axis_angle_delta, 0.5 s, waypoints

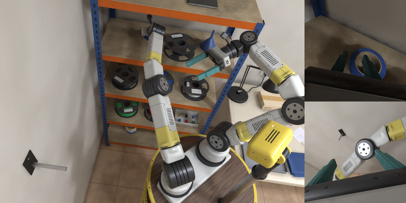R 325 -90 246, 27 87 -41, 88 -40 -27, 110. L 871 -273 47, 73 -36 -58, -45 -90 0, 42. Camera -96 583 945, 43 -46 -78, -62 -77 11

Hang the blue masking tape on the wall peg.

right position: 0.0 0.0 0.0; rotation: -0.57 -0.69 0.45 0.1
left position: 1.3 -0.6 -2.5; rotation: -0.09 -0.96 0.27 0.2
